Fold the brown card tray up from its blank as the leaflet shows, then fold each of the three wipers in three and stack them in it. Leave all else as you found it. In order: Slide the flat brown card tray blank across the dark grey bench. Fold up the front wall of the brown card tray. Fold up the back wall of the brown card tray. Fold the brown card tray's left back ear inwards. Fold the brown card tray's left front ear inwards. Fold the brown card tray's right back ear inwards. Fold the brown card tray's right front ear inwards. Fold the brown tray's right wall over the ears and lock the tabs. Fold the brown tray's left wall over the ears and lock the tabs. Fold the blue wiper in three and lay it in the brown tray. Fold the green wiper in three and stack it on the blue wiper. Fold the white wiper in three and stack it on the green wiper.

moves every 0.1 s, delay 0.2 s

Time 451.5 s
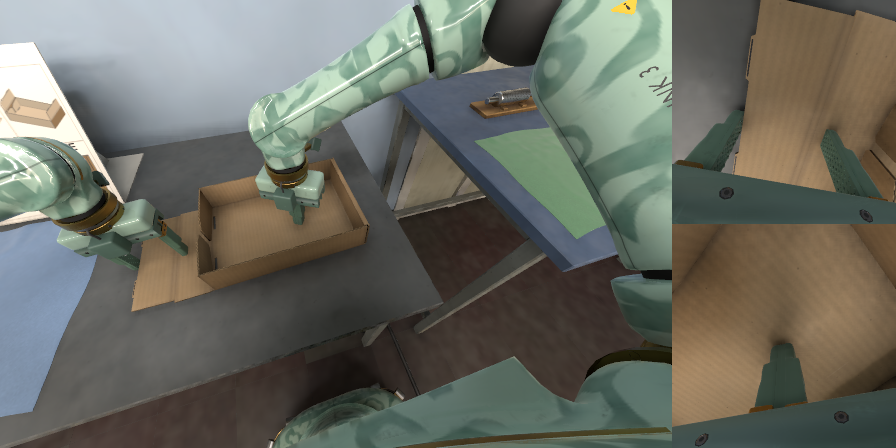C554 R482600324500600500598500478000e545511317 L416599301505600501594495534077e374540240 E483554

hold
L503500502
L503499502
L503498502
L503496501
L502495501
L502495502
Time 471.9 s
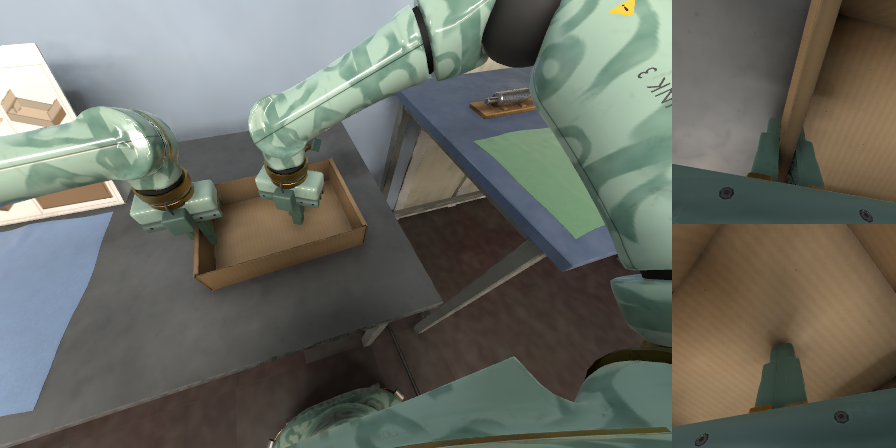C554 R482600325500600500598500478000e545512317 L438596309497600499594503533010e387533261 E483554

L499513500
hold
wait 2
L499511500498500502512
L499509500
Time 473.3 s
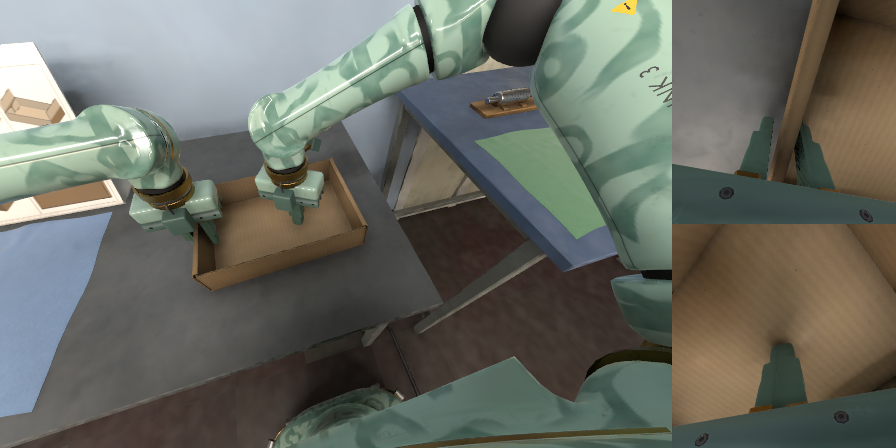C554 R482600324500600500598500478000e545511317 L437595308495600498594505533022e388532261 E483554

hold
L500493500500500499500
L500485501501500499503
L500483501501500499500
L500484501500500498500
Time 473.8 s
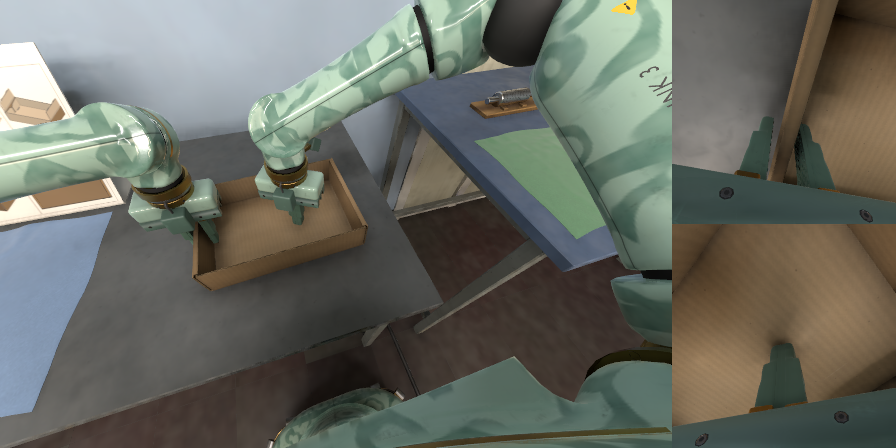C554 R482600324500600500598500478000e545511317 L437593308496600498594505533023e387530260 E483554

L500484501500500498500
L500484501500500498500
L500485501
L500486501500500499475
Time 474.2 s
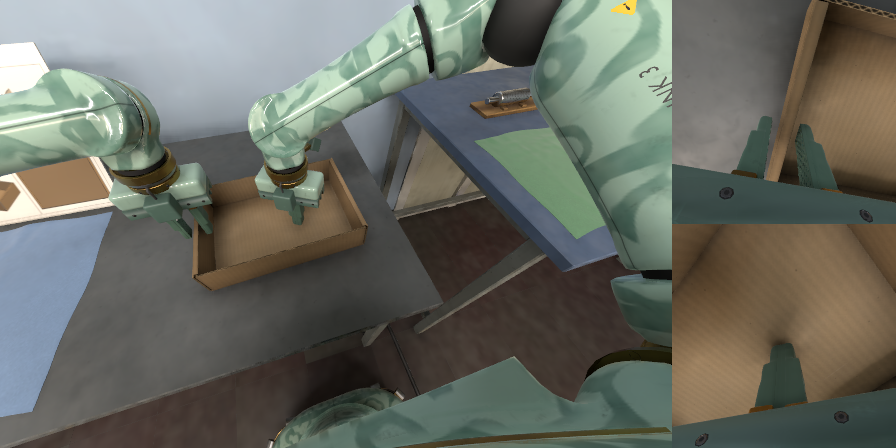C554 R482600324500600500598500478000e545511317 L438585308498600499594502533025e386526259 E483554

L501491501
L501496501
hold
L500501500
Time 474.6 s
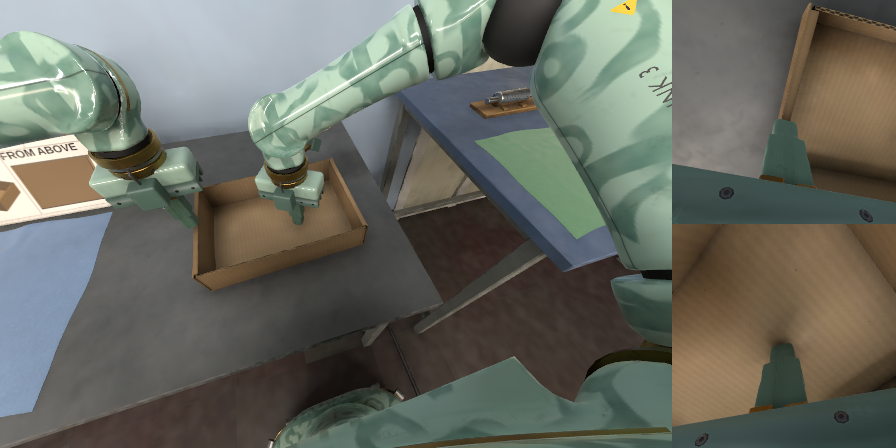C554 R482600324500600500598500478000e545511317 L438580309500600499594500533000e387524259 E483554

L500505500
L500508500
L500507501
L500505501
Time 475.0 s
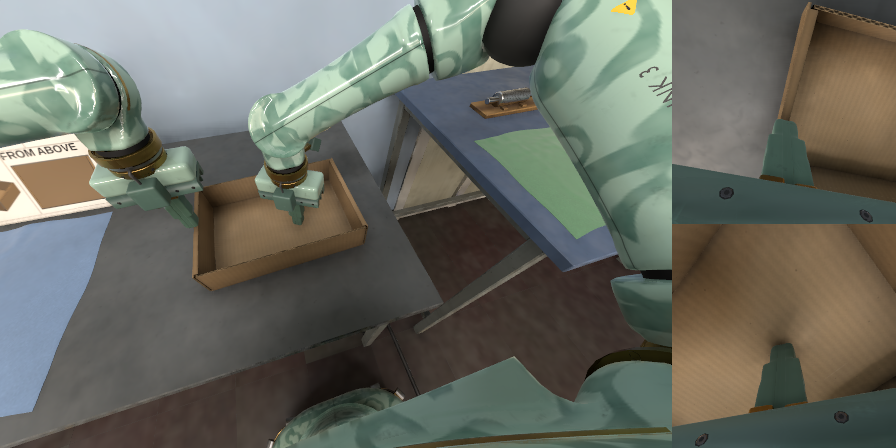C554 R482600324500600500598500478000e545511317 L438581309500600499594501533000e386525259 E483554

L500505500
L500505500
L500507500
L500509500
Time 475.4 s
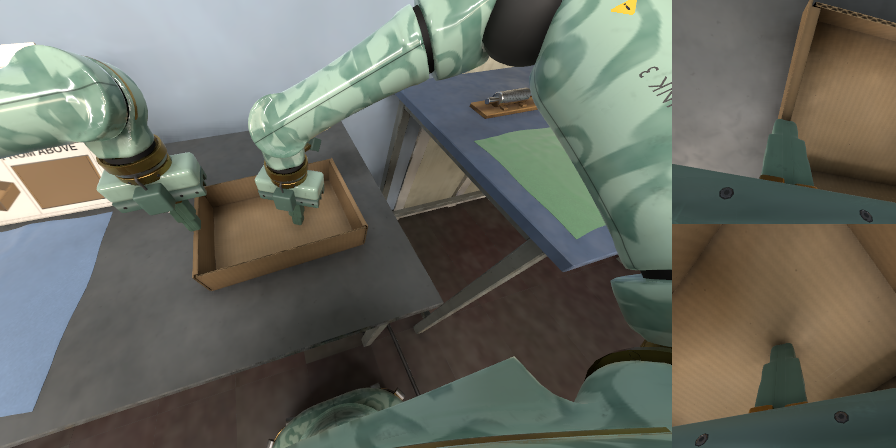C554 R482600324500600500598500478000e545512317 L438583309500600500594500533000e386525259 E483554

L499511500
L499512500
hold
L499512500
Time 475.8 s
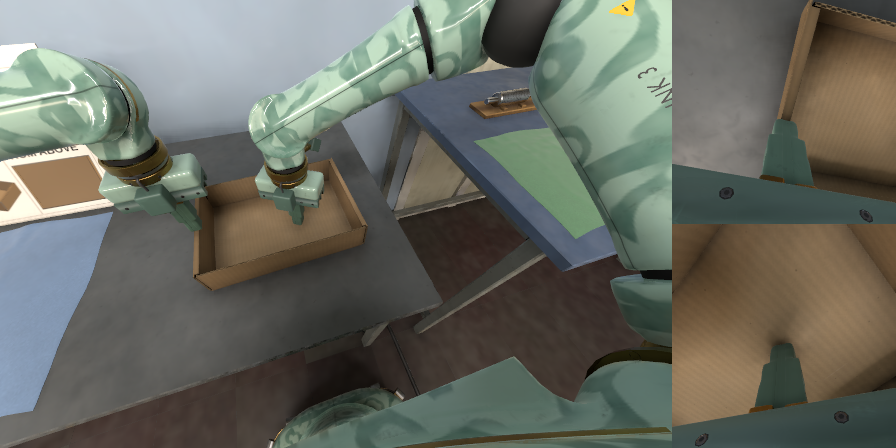C554 R482600325500600500598501478000e545512318 L438583309500600500594500533000e386526259 E483554

hold
hold
R502499500 L499498500
R502490500499498499500 L499486499499502500510
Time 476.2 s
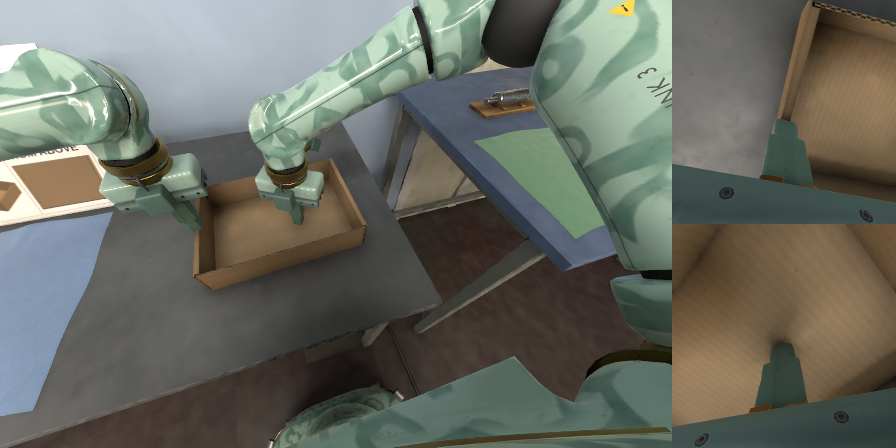C554 R482600325499600500598501478000e545512318 L438583309500600500594500533000e386526259 E483554

R502483499500492500500 L502484497500508500506
R504482496500486500500 L504490492501514500500
R504485496500484500500 L504498492500518500504
R504487497500483500500 L504501493499519499507
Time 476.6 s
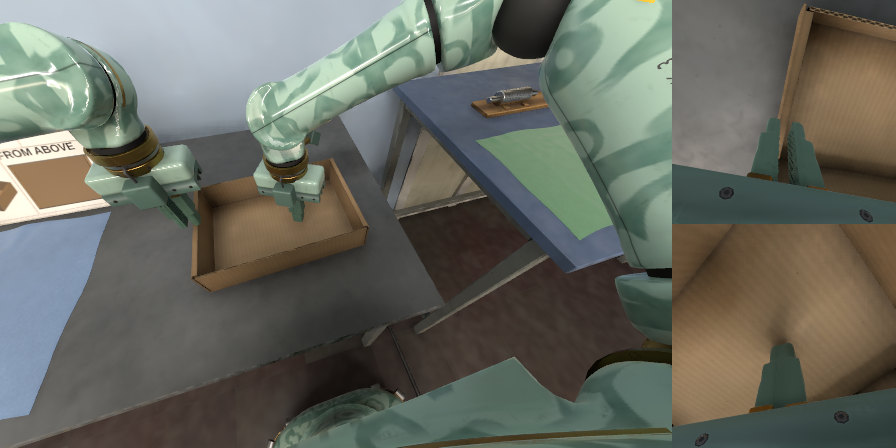C554 R483595324500600500599500486000e548509316 L438578307500600500597500525002e386523258 E483554

R504486498500483500500 L504500493500518499500
R504486497500483500500 L504499492500518500500
R504486497500483500500 L504500492500518500500
R504487497500484500500 L504500493500518500505
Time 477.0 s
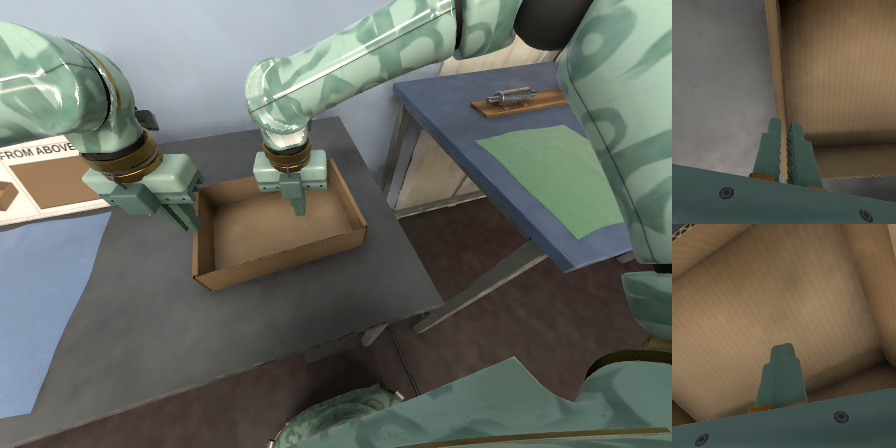C554 R484588322500600500599500512000e552508316 L440578304500600500600500497008e385525257 E483554

R504487497500484499500 L504500492500518500500
R504486497500483499500 L504500492500518500503
R504486497500483500500 L505499492500518500500
R504487496500483500510 L505499492499518500500
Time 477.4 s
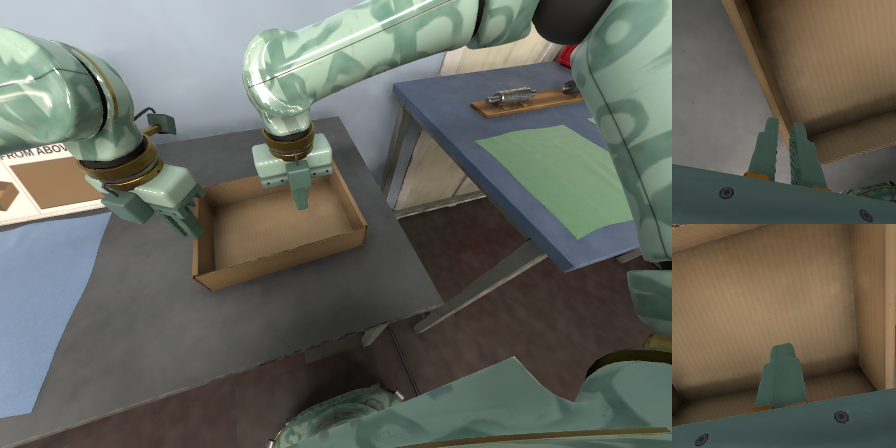C554 R486582321500600500593500537000e555506316 L442578301500600500595500469016e385527257 E483554

R506492495500483500506 L504500492499518500500e500508501
R507497494500483500500 L504500492500517500505
R508500494500482500506 L504500492500518500500
R508500493500482500508 L504500493500518500503
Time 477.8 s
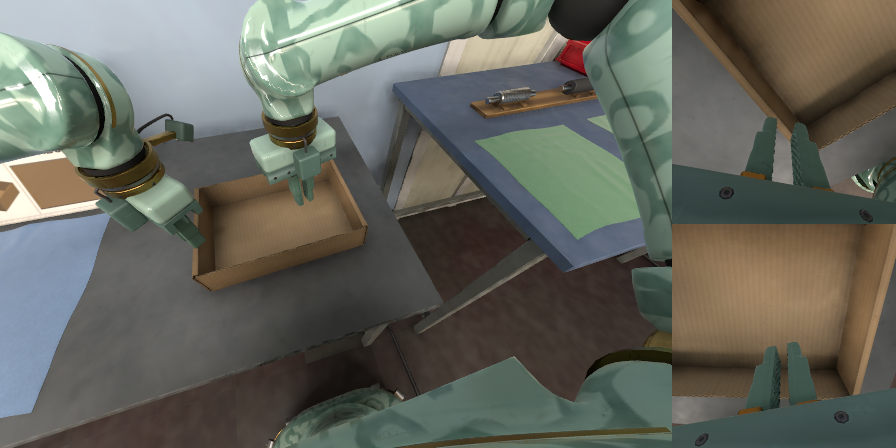C554 R488578320500600500580500561002e559507317 L444578298500600499583500444021e385529257 E483554

R508500493499483500500 L504499493500518500500
R508500493500482500500 L504499492500518500500
R508500493500482500500 L504500492500518500500
R508499494500482500505 L504500492500518500505
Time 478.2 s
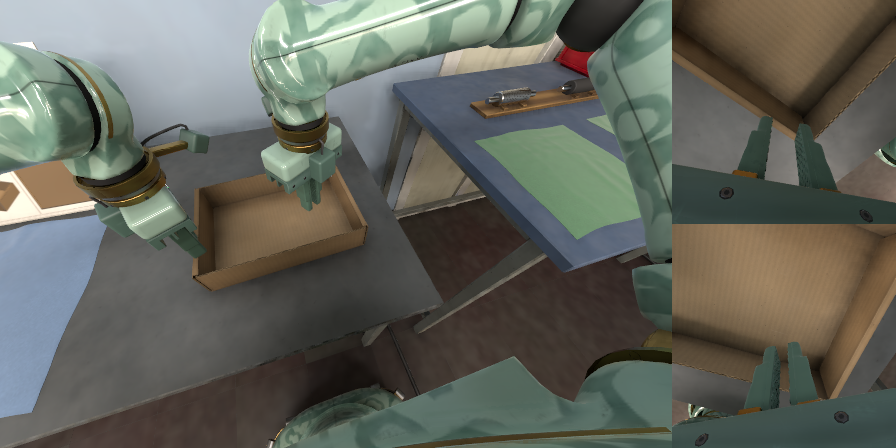C554 R492578317500600499560501580010e563509318 L445578295500600500564500423024e384531257 E483554

R508500493500482499500 L505499492499518500500
R508500493500483499503 L505499492499517500503
R507499493500483500500 L504499492500517500500
R507499493500482500503 L504499492500518499500e500509501
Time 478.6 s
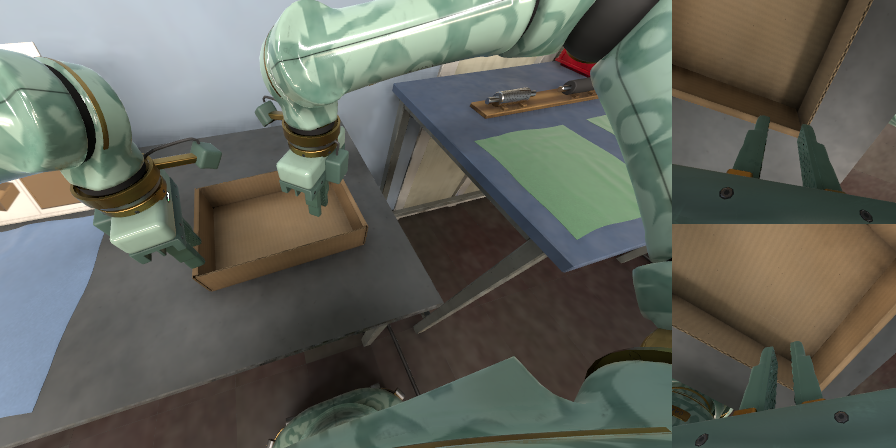C554 R495578314500600500535500594018e566512318 L447578291500600499540500408032e385533257 E483554

R508500494500482500500 L504500492500518499500
R508500494500483500503 L504500493500518500505
R508499493500483500500 L504499493500518500500
R508499493500482500503 L504499492500518500503
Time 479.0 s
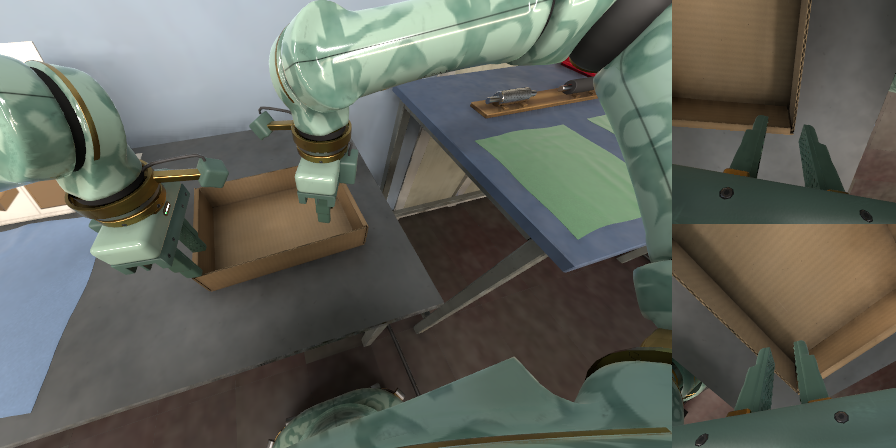C554 R499577311500600500508500600024e570514319 L449577288500600500513500401037e385535257 E483554

R508500493500482500500 L504500492500517500500
R508500493500482500503 L504499492500517500500
R508499493500482500500 L505499492500518500500
R508499493500483500503 L505499492500518500505
